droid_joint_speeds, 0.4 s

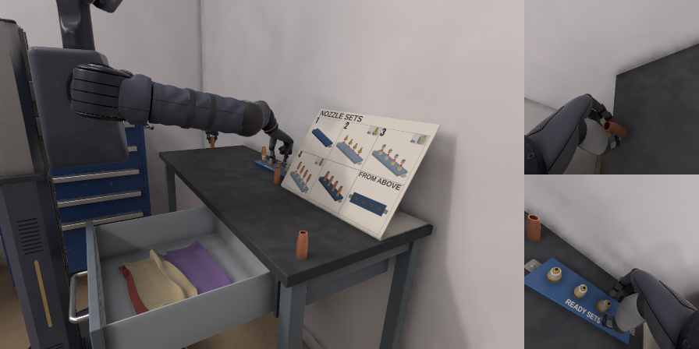R joints 80 9 -84 64 46 -70 63, 695 -2 853, 0 0 -100, 100 -4 0, 21, tips 15 22 124, 15 72 126, 7 43 73, -10 40 66, -21 39 60. L joints 101 64 -119 79 68 -45 53, 624 505 846, 1 0 -100, -91 -41 -1, 8, tips 15 -30 124, 16 -62 125, 7 -45 63, -10 -43 56, -22 -42 51. Torso joints 613. Base. Camera 4 -938 1147, 52 80 -30, 84 -54 3

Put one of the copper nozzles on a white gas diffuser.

[0.11, 0.30, 0.01, 0.65, 0.07, -0.26, 0.16, 0.78, 0.000, 0.000, 0.000, 0.000, 0.000, 0.000, 0.000, 0.000, 0.000, 0.000, 0.000, 0.000, 0.000, 0.000, 0.000, 0.17, -0.03, 0.05, 0.16, 0.05, -0.23, -0.05, 1.00, 0.000, 0.000, 0.000, 0.000, 0.000, 0.000, 0.000, 0.000, 0.000, 0.000, 0.000, 0.000, 0.000, 0.000, 0.000, -0.003, 0.000, 0.000, 0.000]
